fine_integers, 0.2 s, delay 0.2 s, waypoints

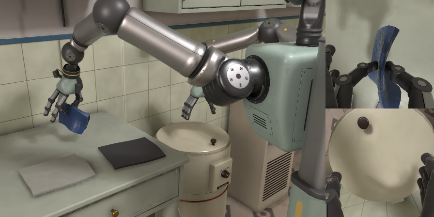R 624 20 850, 0 0 -100, 0 100 0, 126, tips 0 -75 145, 23 74 147, 0 74 147, -23 74 147. L 564 614 965, 23 13 -96, 46 -89 -1, 5, tips 0 15 144, 23 -78 145, 0 -8 145, -23 -78 145. Camera -634 701 1393, 87 -34 -34, -37 -93 0
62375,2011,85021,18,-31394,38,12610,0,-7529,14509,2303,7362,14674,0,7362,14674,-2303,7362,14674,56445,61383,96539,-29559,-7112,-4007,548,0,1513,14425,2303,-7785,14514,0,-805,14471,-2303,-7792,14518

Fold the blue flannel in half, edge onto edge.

62407,2054,85008,11,-31409,16,12610,0,-7528,14510,2303,7360,14675,0,7361,14675,-2303,7361,14675,56728,61066,96139,-28424,-7143,-3661,0,0,926,14155,2303,-7780,14457,0,101,14065,-2303,-7834,14502
